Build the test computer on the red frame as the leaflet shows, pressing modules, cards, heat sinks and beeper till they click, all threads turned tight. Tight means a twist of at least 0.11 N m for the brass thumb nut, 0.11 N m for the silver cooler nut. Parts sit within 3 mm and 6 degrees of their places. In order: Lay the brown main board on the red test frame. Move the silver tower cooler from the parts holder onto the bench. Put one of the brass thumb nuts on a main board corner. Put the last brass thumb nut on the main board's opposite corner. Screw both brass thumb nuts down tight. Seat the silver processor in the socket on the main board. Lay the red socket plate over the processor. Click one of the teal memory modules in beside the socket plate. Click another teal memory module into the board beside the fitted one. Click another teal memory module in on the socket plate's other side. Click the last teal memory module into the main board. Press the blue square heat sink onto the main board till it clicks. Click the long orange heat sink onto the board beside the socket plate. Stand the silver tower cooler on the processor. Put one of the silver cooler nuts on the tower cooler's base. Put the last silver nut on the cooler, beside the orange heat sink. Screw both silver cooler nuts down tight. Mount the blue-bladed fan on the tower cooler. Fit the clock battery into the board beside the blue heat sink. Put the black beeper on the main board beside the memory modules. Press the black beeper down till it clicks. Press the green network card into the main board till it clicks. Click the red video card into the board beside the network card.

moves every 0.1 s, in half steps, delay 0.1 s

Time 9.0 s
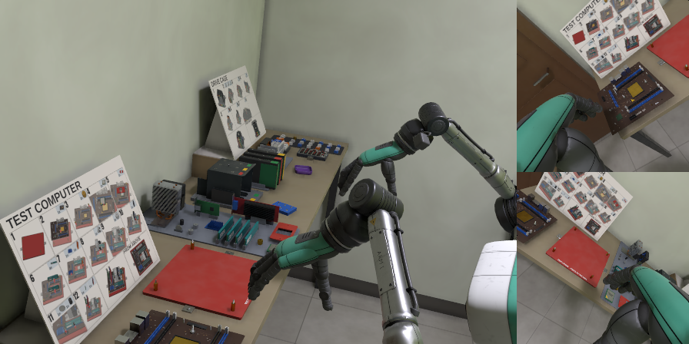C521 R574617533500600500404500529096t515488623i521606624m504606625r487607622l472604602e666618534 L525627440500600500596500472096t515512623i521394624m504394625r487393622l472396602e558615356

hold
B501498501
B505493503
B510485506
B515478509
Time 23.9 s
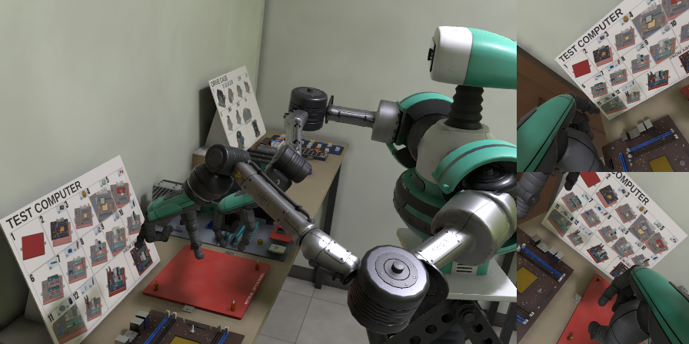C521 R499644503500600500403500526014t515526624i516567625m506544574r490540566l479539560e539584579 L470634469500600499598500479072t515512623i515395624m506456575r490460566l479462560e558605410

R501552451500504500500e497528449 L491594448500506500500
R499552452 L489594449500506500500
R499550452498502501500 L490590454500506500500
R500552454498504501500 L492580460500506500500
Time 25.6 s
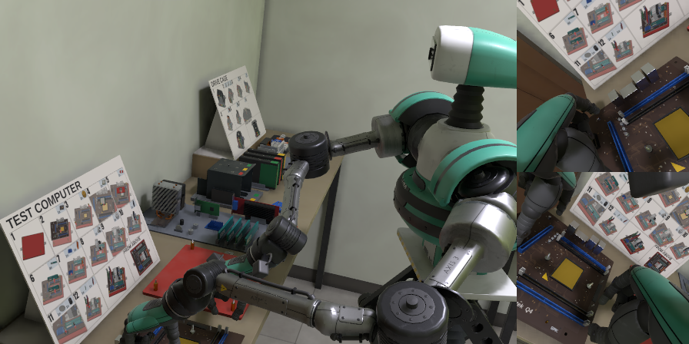C521 R499673486500600500405500530017t515524624i515569626m506543575r490540566l479539560e542608561 L467677453500600499596499471072t515512623i515395624m506456575r490460566l479462560e565615409

R501530502e512536499 L500530500
R500522500e512526499 L502520499
R500516500e509520499 L502508499
R500512500e509516499
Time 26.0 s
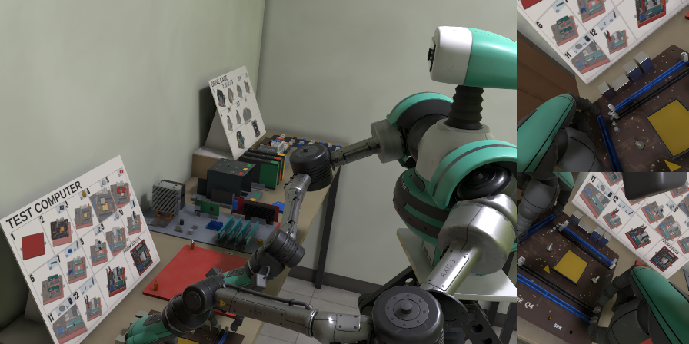C521 R499678486500600500405500530017t515524624i515569626m506543575r490540566l479539560e545615561 L467681453500600499596500471072t515512623i515395624m506456575r490460566l479462560e565617409

R501508502e504512499
hold
L500500500
hold
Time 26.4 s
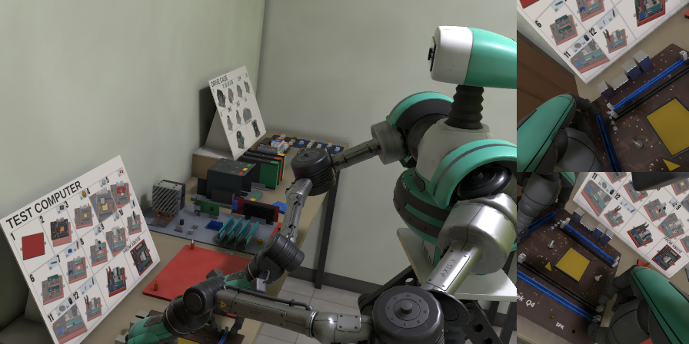C521 R499680486500600500405500530017t515524624i515569626m506543575r490540566l479539560e545616561 L467681453500600499596499471072t515512623i515395624m506456575r490460566l479462560e565617409

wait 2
Rt500502500i500497500 Lt500498501i500508502
Rt500505500i500495500 Lt500495502i500511502
Ri500494500
Rt500504500i500494500 Lt500495501i500501501
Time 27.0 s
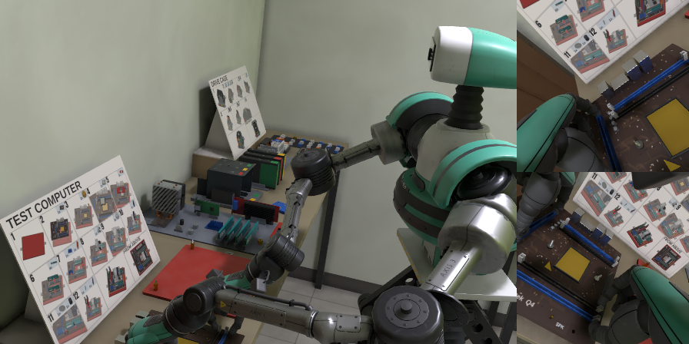C521 R499680486500600500405500530010t515528624i515564626m506543575r490540566l479539560e545616561 L467681453500600499596499471063t515508624i515402625m506456575r490460566l479462560e564617410

Rt500504500i500498500 Lt500495500i500499500
Rt500503499i500495498 Lt500499500i500502500
Rt501511497i502487496m500500497r500500498l500500498 Lt500493502i501513502m500500499r500500499l500499499
R500500500t502518494i504479492r500500497l500500497 Lt500483503i501520502m500500497r500500497l500500497
